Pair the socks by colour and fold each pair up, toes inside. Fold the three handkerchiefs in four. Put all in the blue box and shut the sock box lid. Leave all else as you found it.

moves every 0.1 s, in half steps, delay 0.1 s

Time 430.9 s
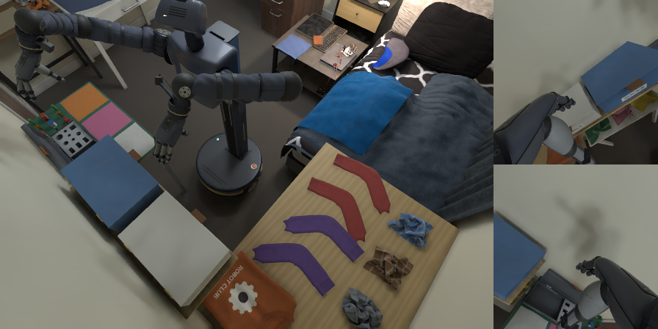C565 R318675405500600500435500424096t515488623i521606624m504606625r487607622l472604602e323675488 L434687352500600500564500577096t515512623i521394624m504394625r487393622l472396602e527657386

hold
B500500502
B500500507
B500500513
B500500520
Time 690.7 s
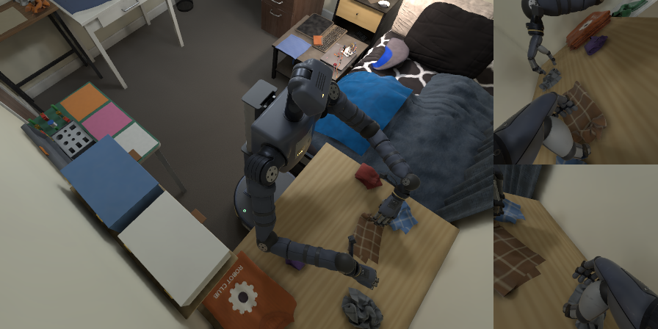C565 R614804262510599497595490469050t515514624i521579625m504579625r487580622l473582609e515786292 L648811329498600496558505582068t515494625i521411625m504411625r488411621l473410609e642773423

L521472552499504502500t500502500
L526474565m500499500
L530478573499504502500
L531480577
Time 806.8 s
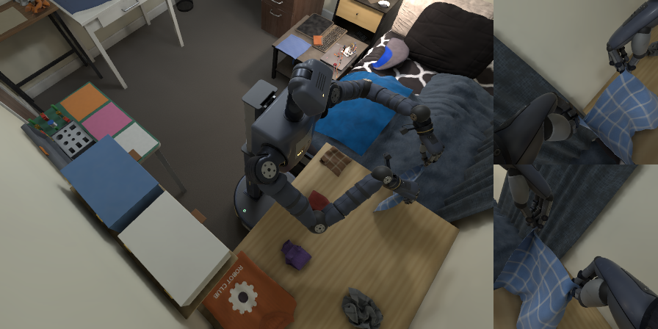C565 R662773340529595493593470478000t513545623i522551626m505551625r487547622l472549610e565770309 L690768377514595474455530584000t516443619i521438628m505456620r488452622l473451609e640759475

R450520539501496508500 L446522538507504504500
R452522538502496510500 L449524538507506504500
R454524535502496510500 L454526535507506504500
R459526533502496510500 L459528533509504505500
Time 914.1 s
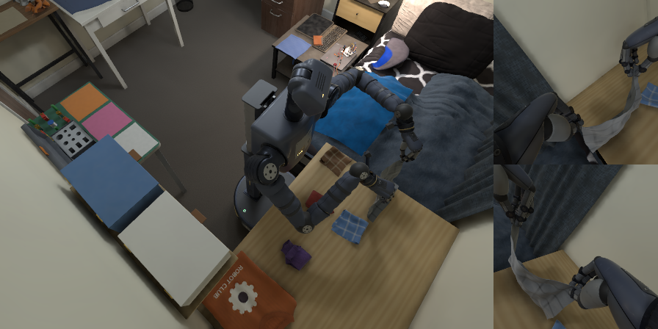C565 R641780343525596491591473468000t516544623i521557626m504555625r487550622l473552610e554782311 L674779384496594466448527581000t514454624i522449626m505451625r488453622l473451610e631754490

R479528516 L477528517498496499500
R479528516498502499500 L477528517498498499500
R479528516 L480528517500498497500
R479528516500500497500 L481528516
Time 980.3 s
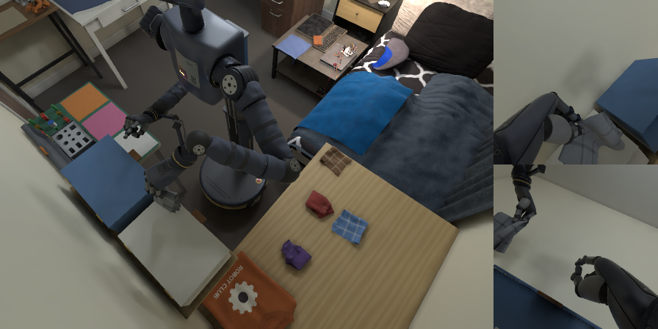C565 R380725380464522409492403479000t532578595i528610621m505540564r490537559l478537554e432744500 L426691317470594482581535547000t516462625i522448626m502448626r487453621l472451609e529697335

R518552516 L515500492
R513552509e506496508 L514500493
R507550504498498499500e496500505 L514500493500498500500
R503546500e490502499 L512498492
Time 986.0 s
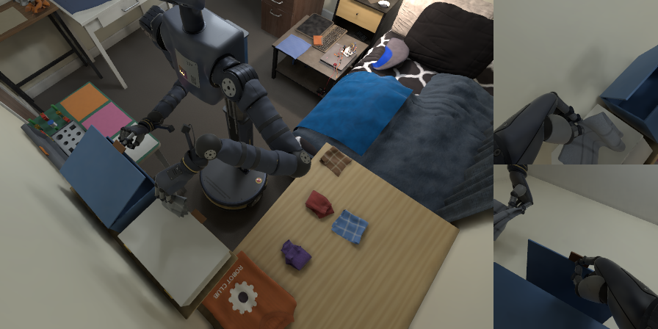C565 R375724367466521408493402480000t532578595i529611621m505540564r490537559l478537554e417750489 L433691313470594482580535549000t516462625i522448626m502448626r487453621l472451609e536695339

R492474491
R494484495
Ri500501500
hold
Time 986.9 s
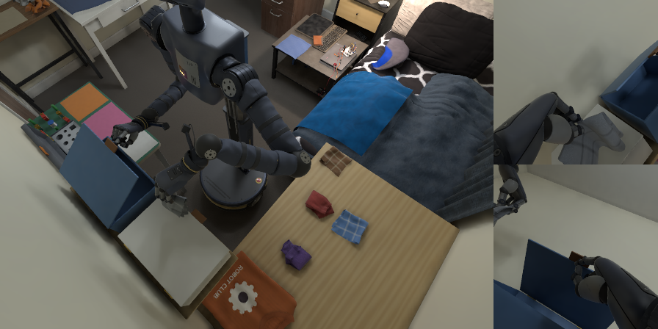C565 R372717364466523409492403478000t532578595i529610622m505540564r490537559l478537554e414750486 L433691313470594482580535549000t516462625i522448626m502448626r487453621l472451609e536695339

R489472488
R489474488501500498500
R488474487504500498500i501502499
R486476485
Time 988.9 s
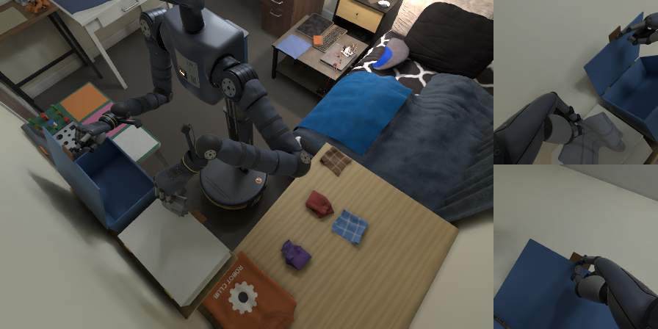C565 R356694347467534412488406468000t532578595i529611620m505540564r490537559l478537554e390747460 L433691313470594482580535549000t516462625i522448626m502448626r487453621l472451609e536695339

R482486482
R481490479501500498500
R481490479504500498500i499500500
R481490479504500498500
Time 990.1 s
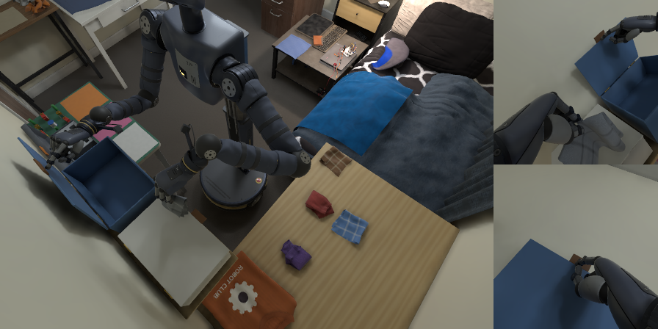C565 R345688334468540414486409462000t532578595i529610621m505540564r490537559l478537554e377738447 L433691313470594482580535549000t516462625i522448626m502448626r487453621l472451609e536695339

hold
hold
hold
R495498496503500500500
R489496491
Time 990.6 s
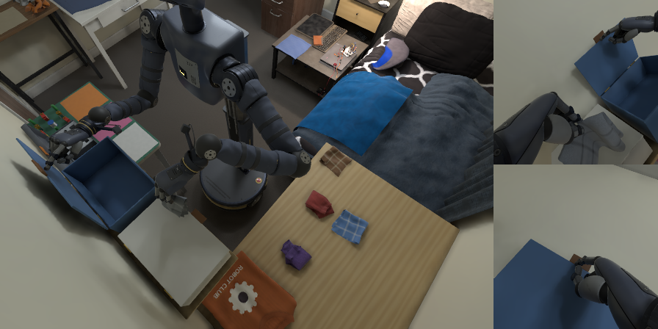C565 R345688333469541414486409461000t532578595i529609621m505540564r490537559l478537554e376738447 L433691313470594482580535549000t516462625i522448626m502448626r487453621l472451609e536695339

R488498487
R486498485 L500500500
R488498487
R488500487
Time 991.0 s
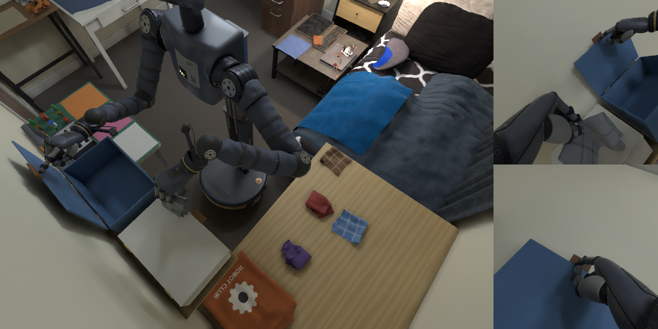C565 R342687331469542415486409461000t532578595i529609621m505540564r490537559l478537554e375736445 L433691313470594482580535549000t516462625i522448626m502448626r487453621l472451609e536695339

R488500487
R488500487
R491500489
R494500492
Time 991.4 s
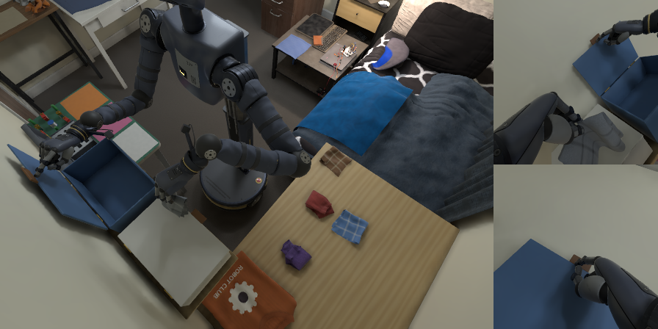C565 R339688328469542415486409461000t532578595i529609621m505540564r490537559l478537554e372734443 L433691313470594482580535549000t516462625i522448626m502448626r487453621l472451609e536695339

hold
hold
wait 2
R506500511501500498500
R510502522
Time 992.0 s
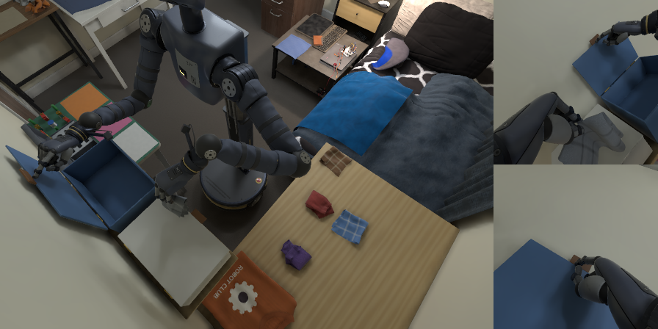C565 R339687327469542415486409461000t532578595i529609621m505540564r490537559l478537554e373734443 L433691313470594482580535549000t516462625i522448626m502448626r487453621l472451609e536695339

R514504530503500500500
R515504534
R516504540503500500500e494512534
R516504543e482508542
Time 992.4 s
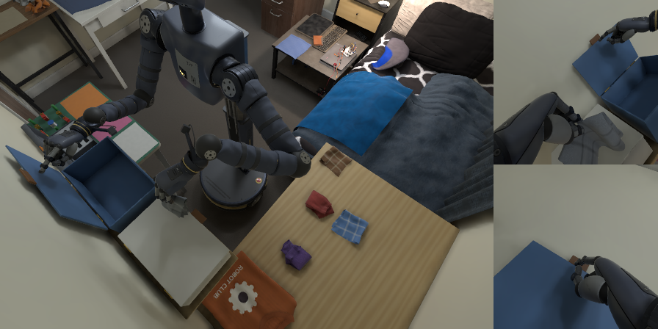C565 R342688333469543415485410459000t532578595i529609621m505540564r490537559l478537554e374737447 L433691313470594482580535549000t516462625i522448626m502448626r487453621l472451609e536695339

R512506544504500498500e477506546
R508506546505500497500e478504544
R505506549508498497500e479502543
R501504554511498496500e477500546
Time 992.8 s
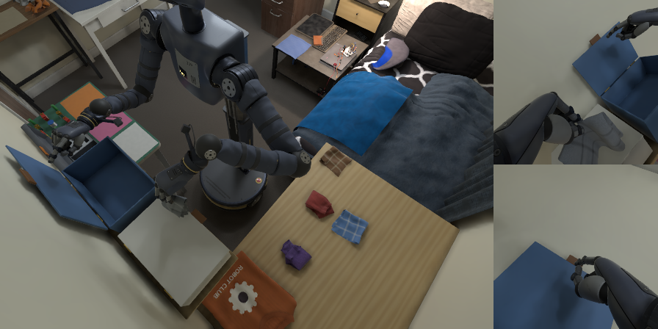C565 R345690344469547417484412456000t532578595i529609621m505540564r490537559l478537554e369739459 L433691313470594482580535549000t516462625i522448626m502448626r487453621l472451609e536695339

R497504558512498495500
R492504562512498495500
R486506565514498496500
R482506567514498496500
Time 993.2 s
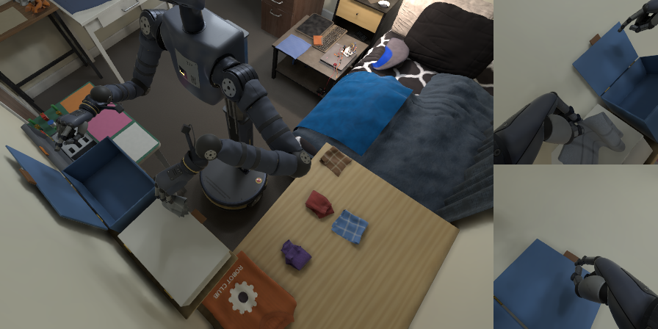C565 R344691356472554421482416449000t532578595i529609621m505540564r490537559l478537554e364738467 L433691313470594482580535549000t516462625i522448626m502448626r487453621l472451609e536695339

R478506565512498495500
R475506563512498495500
R475506560514498496500
R473506559514498496500
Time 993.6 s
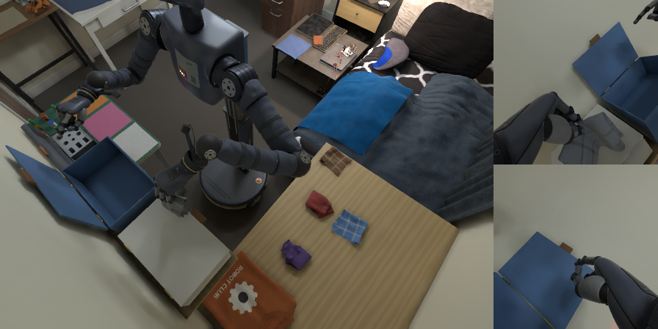C565 R339693372475563427480422440000t532578595i529609621m505540564r490537559l478537554e354731486 L433691313470594482580535549000t516462625i522448626m502448626r487453621l472451609e536695339

R473508556511498496500
R473510553510498498500
R470510551510496498500
R468508549508496497500 L500500500498498499500
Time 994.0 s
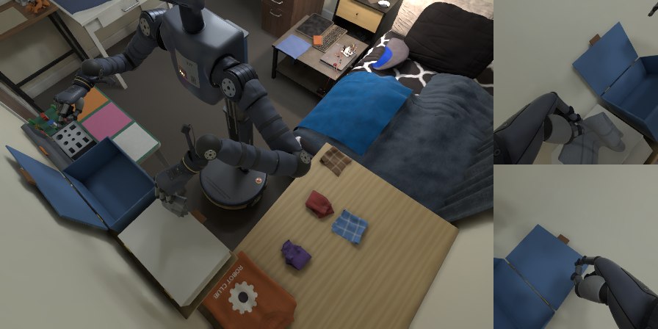C565 R334695383477569431479428434000t532578595i529609621m505540564r490537559l478537554e351726497 L433691313470594482580535549000t516462625i522448626m502448626r487453621l472451609e536695339

R471510546508498497500
R471512543508498497500 L500498500500500500500
R470510541508498497500
R473508537508498499500
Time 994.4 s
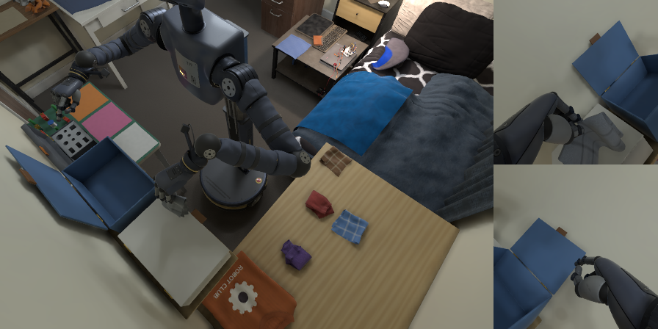C565 R327698395481574436479433429000t532578595i529609621m505540564r490537559l478537554e348713515 L433691313471594482580535549000t516462625i522448626m502448626r487453621l472451609e536695339

R475508532507498498500
R477508527505498497500
R478506523506498500500
R480506520506498500500
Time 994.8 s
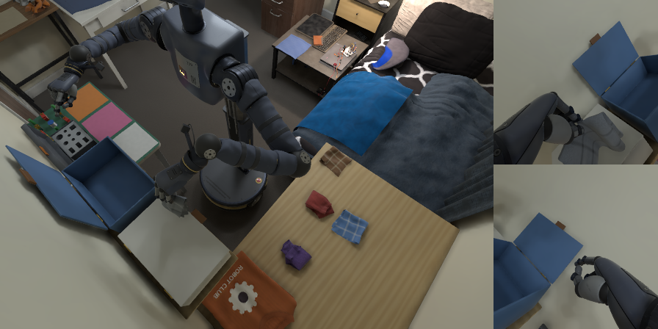C565 R321699401483578439479437425000t532578595i529609621m505540564r490537559l478537554e348704523 L433691313471594482580535549000t516462625i522448626m502448626r487453621l472451609e536695339

R490502512
hold
R500500500
hold
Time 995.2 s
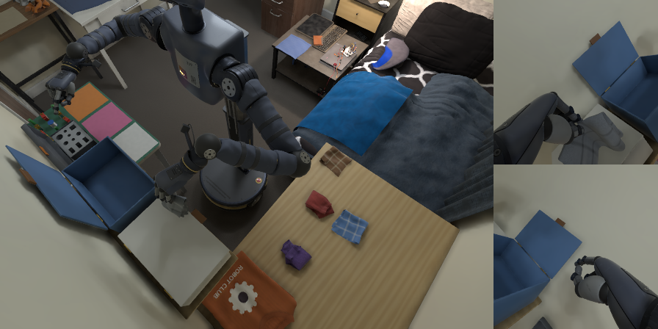C565 R320700404484579440480438424000t532578595i529609621m505540564r490537559l478537554e348702525 L433691313471594482580535549000t516462625i522448626m502448626r487453621l472451609e536695339

hold
L492500503
L484500507500498500500
L479500509
L477500509501498498500
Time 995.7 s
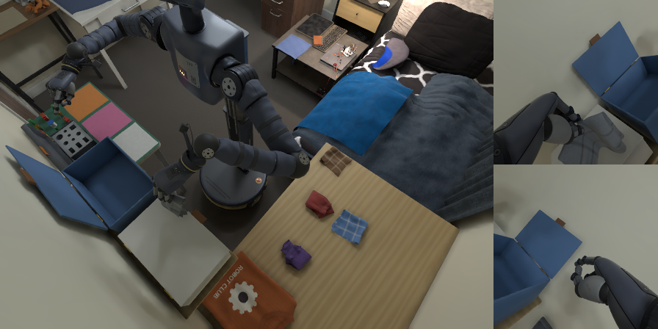C565 R320700404484579441480438424000t532578595i529609621m505540564r490537559l478537554e348702525 L431691314471594481580535550000t516462625i522448626m502448626r487453621l472451609e534695338

L474500509
L471500512501498498500
L468500512
L468500512500498500500
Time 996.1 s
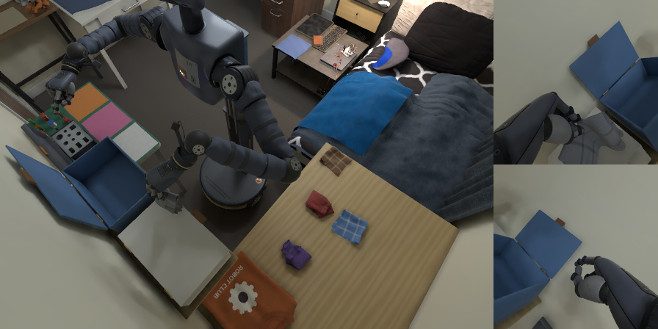C565 R319700404484579441480438424000t532578595i529609621m505540564r490537559l478537554e348702525 L426691316472594482579533551000t516462625i522448626m502448626r487453621l472451609e527697334

L467500514500496500500
L464498517
L462498517501498498500
L460500516501496498500
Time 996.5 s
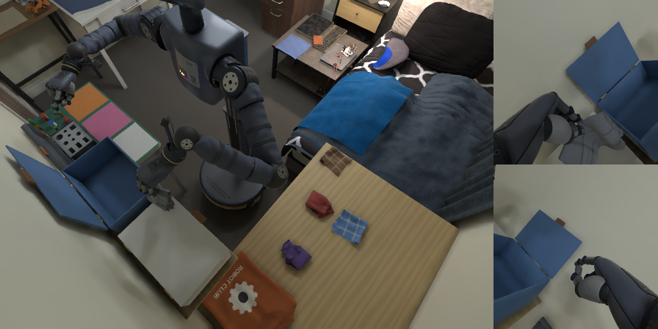C565 R319700404484579441480438424000t532578595i529609621m505540564r490537559l478537554e348702525 L417691320473594482578533553000t516462625i522448626m502448626r487453621l472451609e513700329

L459502517501496498500
L457500519
L457500519501498498500
L459500520501496498500
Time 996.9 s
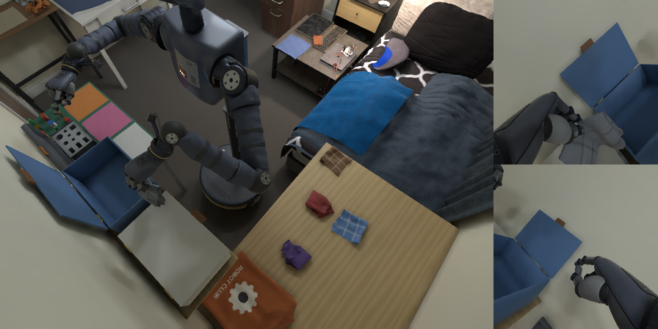C565 R319700404484579441479438424000t532578595i529609621m505540564r490537559l478537554e348702525 L409691323474595482578532555000t516462625i522448626m502448626r487453621l472451609e503702327

L458500522500496500500
L455500522500496500500
L454500523501496498500
L452502525501496498500
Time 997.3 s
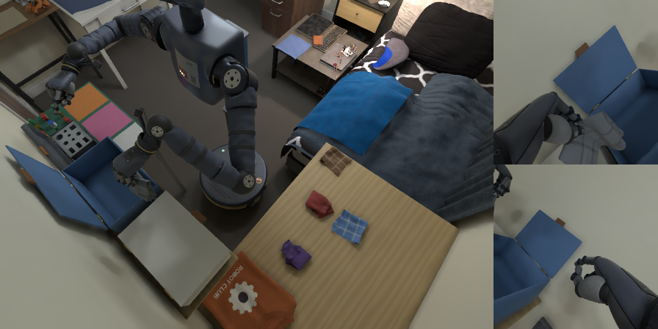C565 R319700404484579441480438424000t532578595i529609621m505540564r490537559l478537554e348702525 L400691327475595482576531557000t516462625i522448626m502448626r487453621l472451609e489702326

L452502525501496498500
L454500526501496498500
L454500526501496498500
L452500528501496498500
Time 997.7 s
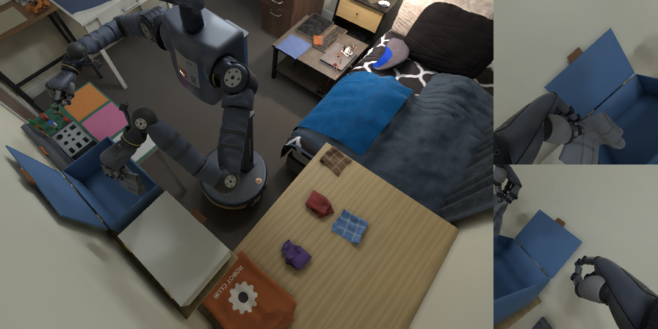C565 R319700404484579441479438424000t532578595i529609621m505540564r490537559l478537554e348702525 L388691334478596482574528560000t516462625i522448626m502448626r487453621l472451609e472701328

L451502529501496498500
L448502529501496498500
L446504532501496498500
L449504532501496498500
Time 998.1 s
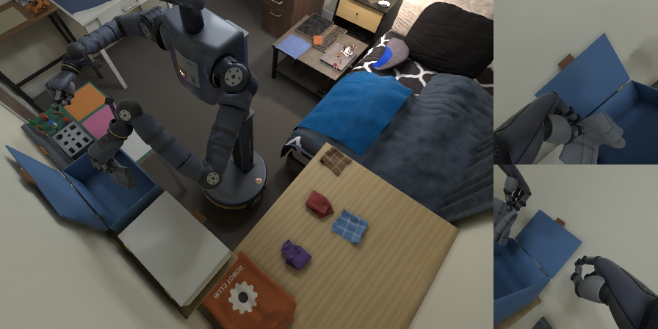C565 R319700404484579441480438424000t532578595i529609621m505540564r490537559l478537554e348702525 L378692339480596483573527563000t516462625i522448626m502448626r487453621l472451609e462700331

L469502521
L489498506
hold
L504500498
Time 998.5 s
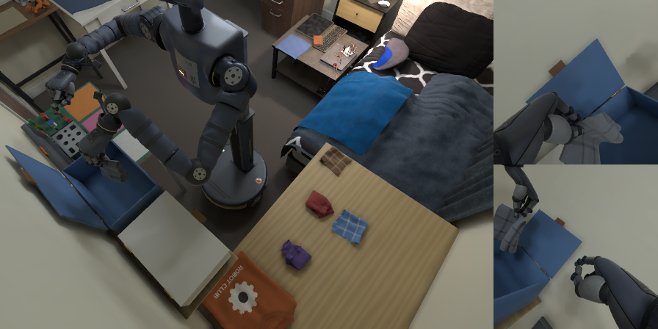C565 R319700404484579440479438424000t532578595i529609621m505540564r490537559l478537554e348702525 L370692344481597483572526564000t516462625i522448626m502448626r487453621l472451609e454699334

hold
hold
hold
L476502516501498498500e477490509
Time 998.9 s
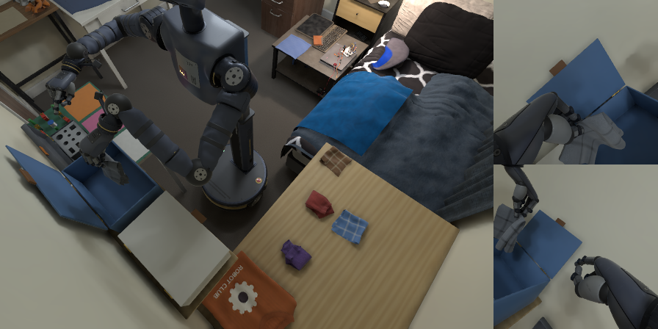C565 R320700404484579441480438424000t532578595i529609621m505540564r490537559l478537554e348702525 L371692344481597483572526564000t516462625i522448626m502448626r487453621l472451609e454699334

L453504531501496498500e452480519
L445506537501496498500e452470516
L446508535501496498500e461458509
L453508531501496498500e465454507
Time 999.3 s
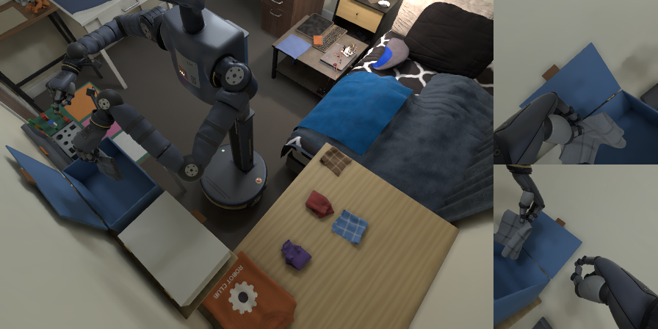C565 R320700404484579441480438424000t532578595i529609621m505540564r490537559l478537554e348702525 L363693349482597483571524566000t516462625i522448626m502448626r487453621l472451609e447696336

L462508526503494497500e469460508
L470508522e474466509
L474510518503496500500e481472507
L481516513507496495500e484476507
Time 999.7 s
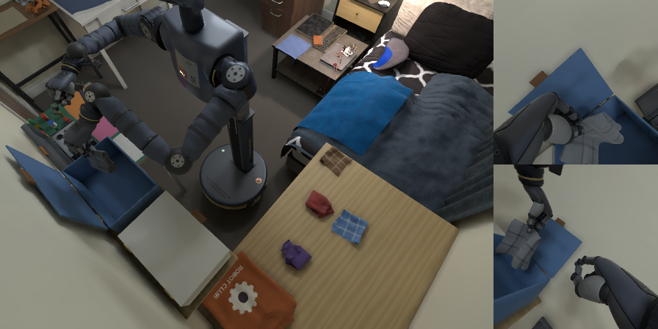C565 R319700404484579441479438424000t532578595i529609621m505540564r490537559l478537554e348702525 L354695355485598484569522569000t516462625i522448626m502448626r487453621l472451609e440687338

L485524511511498491500e484486510
L485534508512498489500
L488544505512498489500
L490552505512498489500
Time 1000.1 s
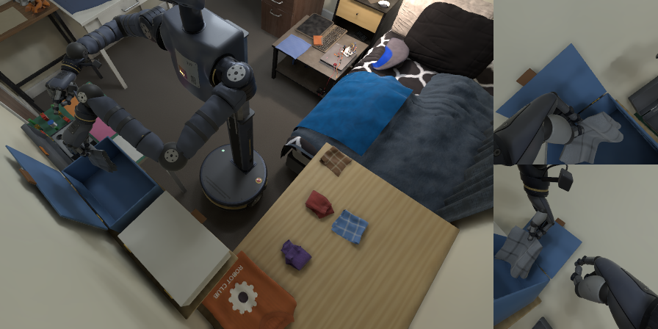C565 R319700404484579440480438424000t532578595i529609621m505540564r490537559l478537554e348702525 L350702358492599492568512572000t516462625i522448626m502448626r487453621l472451609e436685341

L493552502512498489500
L496550502512498489500
L497546500512498489500
L499542502511498491500
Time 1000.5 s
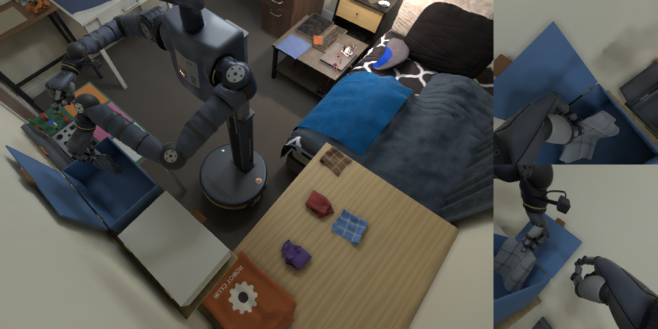C565 R319700404484579441480438424000t532578595i529609621m505540564r490537559l478537554e348702525 L348713359501600501568499573000t516462625i522448626m502448626r487453621l472451609e435690344

L502538501511500491500
L503536503509500492500
L505534504509500492500
L506530505509500492500
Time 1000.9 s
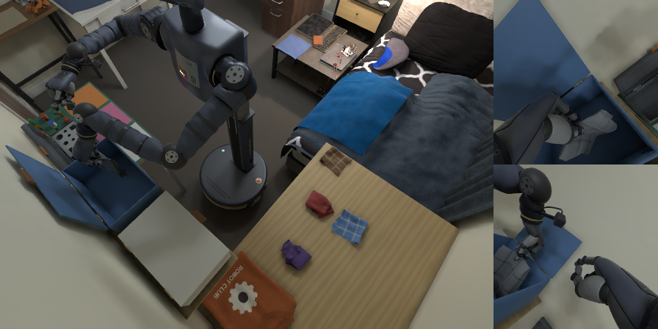C565 R319700404484579440479438424000t532578595i529609621m505540564r490537559l478537554e348702525 L349721360507599508567490573000t516462625i522448626m502448626r487453621l472451609e435693345

L506528508508500494500e502506501
L505526507508500494500
L506524505507500492500
L506522505505500494500
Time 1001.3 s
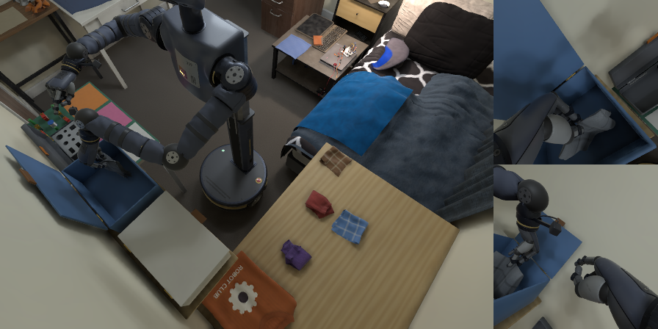C565 R319700404484579440480438424000t532578595i529609621m505540564r490537559l478537554e348702525 L350727361513598514566481572000t516462625i522448626m502448626r487453621l472451609e435695346

L505518504504500495500
L503512503
hold
hold
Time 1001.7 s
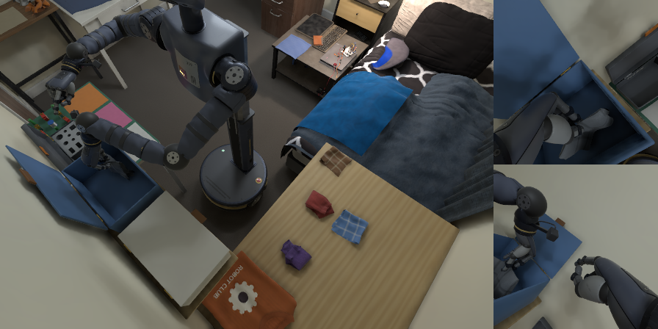C565 R319700404484579441480438424000t532578595i529609621m505540564r490537559l478537554e348702525 L351732362516597517566477572000t516462625i522448626m502448626r487453621l472451609e435697347

hold
hold
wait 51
L497500497501500498500
L495502493
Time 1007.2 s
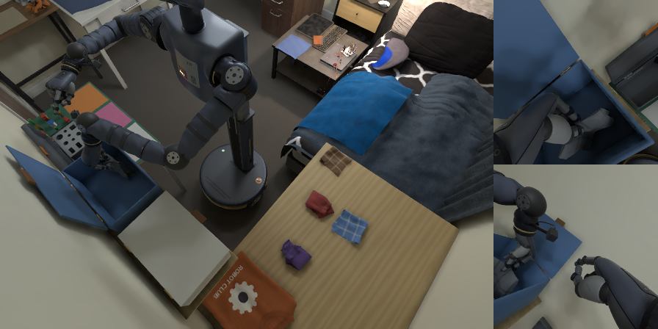C565 R319700404484579440480438424000t532578595i529609621m505540564r490537559l478537554e348702525 L351731362516597517566477572000t516462625i522448626m502448626r487453621l472451609e435697347

L492504491503500500500
L492506488
L490506487501500498500
L490508487503500497500
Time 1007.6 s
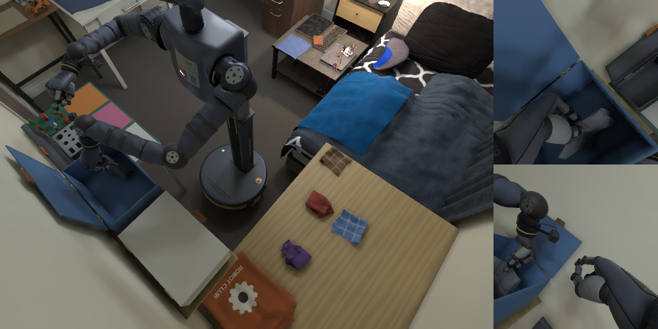C565 R319700404484579440480438424000t532578595i529609621m505540564r490537559l478537554e348702525 L350732360517597519565475571000t516462625i522448626m502448626r487453621l472451609e434696347

L489510488
L489512488
L489514488500500500500
L492516488501500498500
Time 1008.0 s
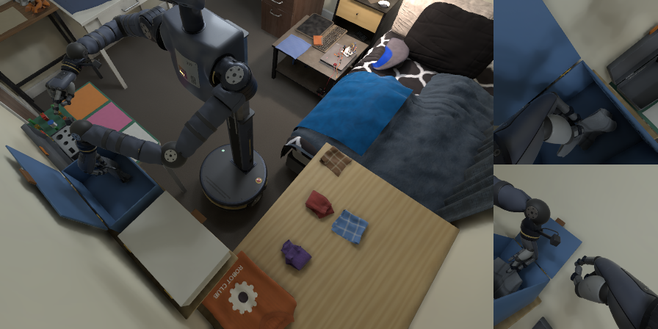C565 R319700404484579441480438424000t532578595i529609621m505540564r490537559l478537554e348702525 L347734358518596520565473571000t516462625i522448626m502448626r487453621l472451609e433696348

L491520489
L492522491
L492522491e496498502
L494522492e496494499
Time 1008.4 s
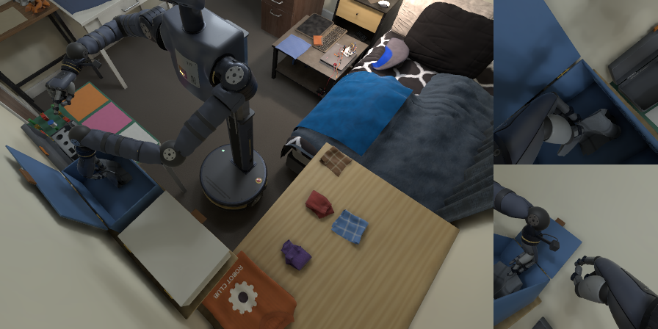C565 R319700404484579441480438424000t532578595i529609621m505540564r490537559l478537554e348702525 L345739355519596521565472571000t516462625i522448626m502448626r487452621l472451609e432696350

L494522492e497496500
L495522493499500502500e500498500
L495522493497500503500e501500498
L497522495e503498497
